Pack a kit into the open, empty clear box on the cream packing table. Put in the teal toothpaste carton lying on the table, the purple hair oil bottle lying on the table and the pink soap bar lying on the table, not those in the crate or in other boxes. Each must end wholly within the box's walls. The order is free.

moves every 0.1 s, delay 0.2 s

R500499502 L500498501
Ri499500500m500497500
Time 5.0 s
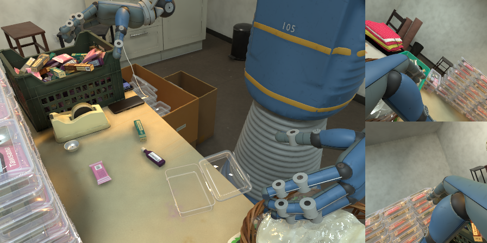C537 R426587477462546419409467524154t526483696i537667699m507668700r478668694e501471548 L553611360416540535537496593154t526517696i537333699m507332700r478331694e663489363

Ri496500500m500469498r500484502
R501498501i493500499m501430477r500434490 L501498502
Ri491500499m503414440r502407454
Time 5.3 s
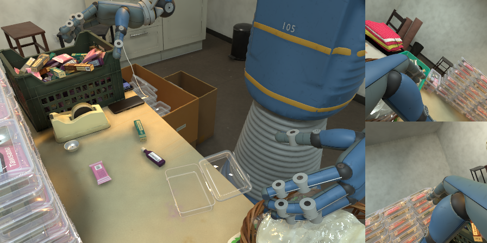C537 R426587477462546419409467524154t526483696i536667698m507665700r478668694e501471548 L553611360416540535537496593154t526517696i537333699m507332700r478331694e663489363

Rm503439433r504421417
Rm503475452r504464427
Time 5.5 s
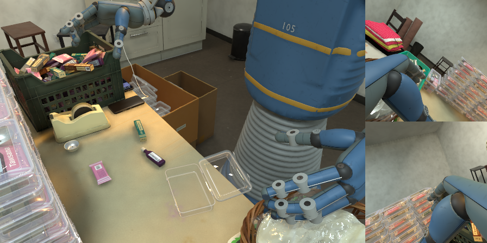C537 R426587477463546419409467524131t526483696i531666698m507613687r478622691e501471548 L553611360416540535537496593154t526517696i537333699m507332700r478331694e663489363

Rm501494481
Rm500498490r500500489
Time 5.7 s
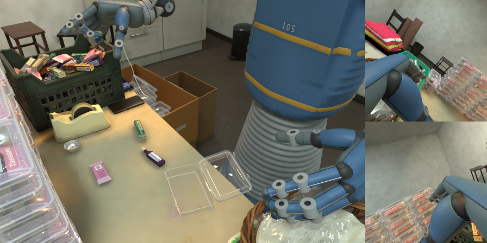C537 R426587477463546419409467524111t526482696i527667697m510573636r481566629e501471548 L553611360416540535537496593154t526517696i537333699m507332700r478331694e663489363

Rm500500493r500500497
R504507501501498499500t500507502i500485502m500500495
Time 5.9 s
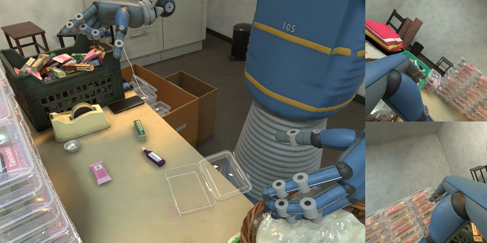C537 R426587477462546419409467524110t526482696i527667697m511570626r482565608e501471548 L553611360416540535537496593154t526517696i537333699m507332700r478331694e663489363

R511522500505495497500t500512502i500481502
R518539500509492495500i500484501
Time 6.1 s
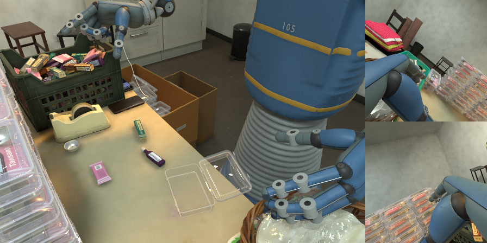C537 R426587477462546419409467524110t526482696i527666698m510570620r482565607e501471548 L553611360416540535537496593154t526517696i537333699m507332700r478331694e663489363

R523549499511489493500t500512500i500487500
R525553499512488493500t500510499i500487500e490519485
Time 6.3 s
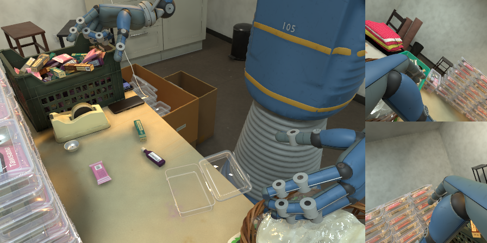C537 R429592476467550420407468519092t527492698i527650700m510570620r482565607e500472548 L553611360416540535537496593154t526517696i537333699m507332700r478331694e663489363

R525553498513488492500t500510499i500487500
R526553498513488492500t500511500i500487500
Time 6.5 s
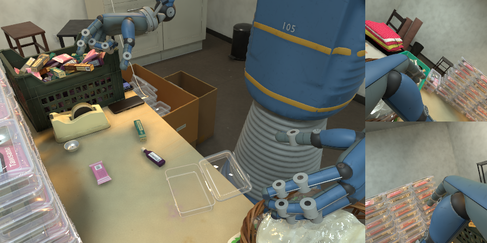C537 R434602476475556421405471510082t527498698i527643700m510570620r482565607e499475546 L553611360416540535537496593154t526517696i537333699m507332700r478331694e663489363

R526553498513489492500t500513500i500488500
R526554498513489493500t500513500i500488500
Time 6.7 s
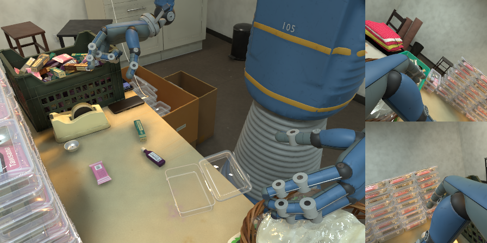C537 R439612475484564425403475500072t527505698i527634700m510570620r482565607e497478544 L553611360416540535537496593154t526517696i537333699m507332700r478331694e663489363

R525554497513488493500t500511500i500488500e495523477
R525553497514488493500t500511500i500489500
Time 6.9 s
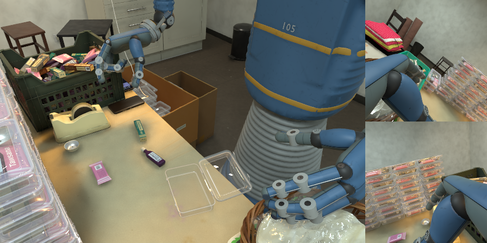C537 R444623475492570429402480491059t527513698i527626700m510570620r482565607e495482542 L553611360416540535537496593154t526517696i537333699m507332700r478331694e663489363

R524551497513489493500t500511500i500496500
R523548497512490493500t500510500i500496500
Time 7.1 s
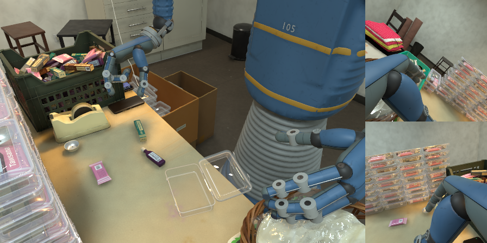C537 R449634474501575434403486482049t527520698i527619700m510570619r482565607e494486538 L553611360416540535537496593154t526517696i537333699m507332700r478331694e663489363

R521544498511491494500t500510500
R517534499509493496500t500501500i500496500
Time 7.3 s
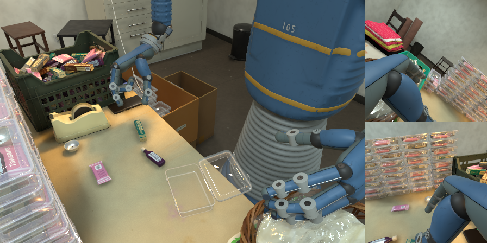C537 R454644473509580441404492474040t527527698i527616700m511570619r482565607e493490535 L553611360416540535537496593154t526517696i537333699m507332700r478331694e663489363

R509517500505496498500t500508499i501489498m500500497r500500497
R504504501t500503500i500499500m500501500r500500499
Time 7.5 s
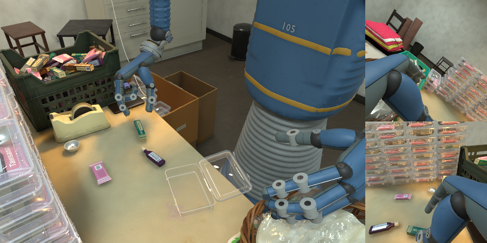C537 R458652473516583447405498468034t527532698i527615700m511570619r482565607e491495532 L553611360416540535537496593154t526517696i537333699m507332700r478331694e663489363

Rt500512499i500493499m500500498r500500498
Rt500501501i499505501m500500502r500500502
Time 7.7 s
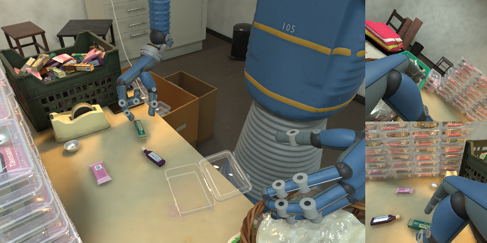C537 R460656473519584450406500466029t527534698i528609699m511570618r482565605e491497531 L553611360416540535537496593154t526517696i537333699m507332700r478331694e663489363

Rm500500502
hold
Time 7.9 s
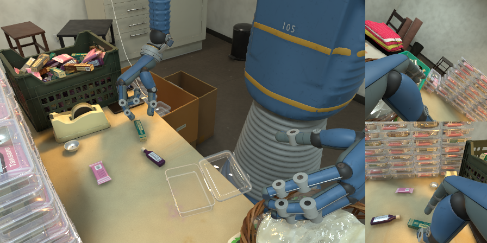C537 R460655473518584450406500466024t527539697i528609699m511570617r482565605e491497531 L553611360416540535537496593154t526517696i537333699m507332700r478331694e663489363

Rt500498500
R500498501
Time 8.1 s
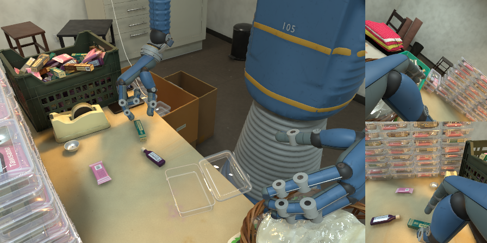C537 R460655473518585450406500466028t527538698i527613700m511570619r482565607e491497530 L553611360416540535537496593154t526517696i537333699m507332700r478331694e663489363

R500498502
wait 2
R500498501
hold
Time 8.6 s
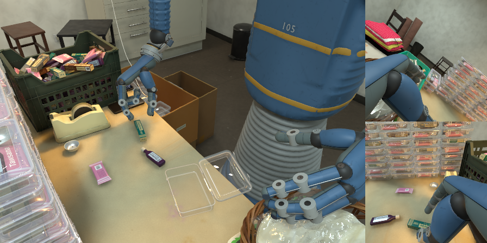C537 R460655473518585450406500466029t526536698i527613700m511570620r482565607e491497530 L553611360416540535537496593154t526517696i537333699m507332700r478331694e663489363

R500499501t500504500i500497500
R498508505t500504499r500500499
R495517509t501511498i501490498m500500496r500500497e492520496
R493524512t500502500i500498500m500501500r500500499e488527497
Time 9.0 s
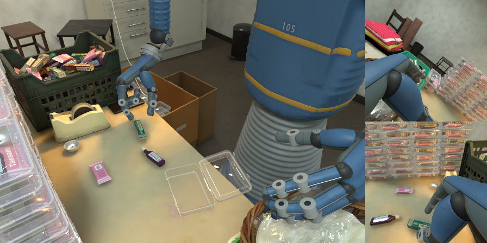C537 R460655473518585450406500466029t527537698i527613700m511570620r482565607e491496531 L553611360416540535537496593154t526517696i537333699m507332700r478331694e663489363

R493525512t500508499i501492499m500500498r500500498e488527498
R494521510500501500500t499497501i499502501m500500503r500500502e488525502
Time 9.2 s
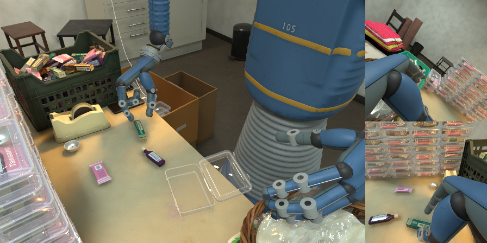C537 R459658474518585450406500466022t527541697i528609699m511570619r482565606e490499530 L553611360416540535537496593154t526517696i537333699m507332700r478331694e663489363

R495518509t500504499i500495499m500499500r500501500e491521501
R496513507t499496501i499503501m500500502r500500502
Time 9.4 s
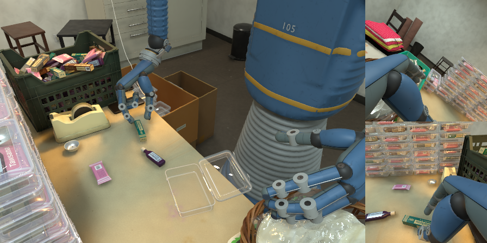C537 R457663476519585450406500466019t527544697i528607699m511570618r482565605e488504531 L553611360416540535537496593154t526517696i537333699m507332700r478331694e663489363

R497510506t500497501
R499506504
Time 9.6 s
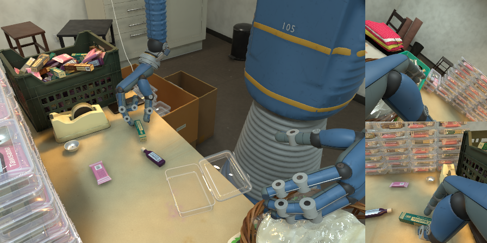C537 R456667478519584450406501466018t527544697i528606699m511570619r482565606e486507531 L553611360416540535537496593154t526517696i537333699m507332700r478331694e663489363

R499502502i500501500
hold
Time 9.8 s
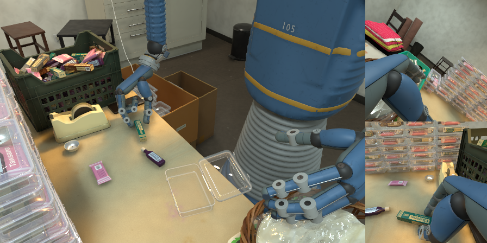C537 R456669479519585450406501466020t526543698i528607700m511570619r482565606e485510532 L553611360416540535537496593154t526517696i537333699m507332700r478331694e663489363

hold
hold
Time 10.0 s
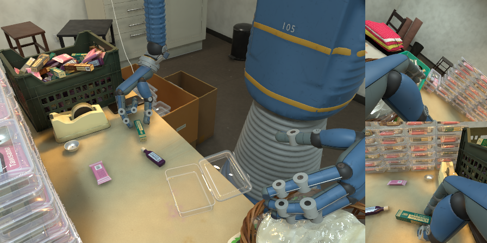C537 R455670479518585450406501466022t527542698i528608700m511570620r482565606e484510532 L553611360416540535537496593154t526517696i537333699m507332700r478331694e663489363

Rt499509500i501492500
Rt499513500i501488500
Rt499513500i501487500
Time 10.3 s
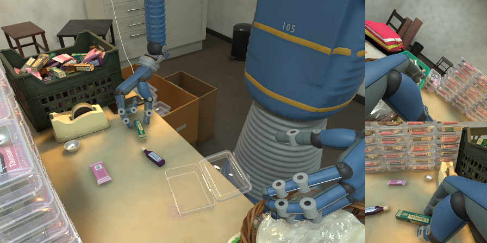C537 R455670479518585450406501466022t527542698i528608700m511570620r482565606e485510532 L553611360416540535537496593154t526517696i537333699m507332700r478331694e663489363

Rt499504499i500496499m500500499r500500499
Rt499508497i501493497m500500496r500500496
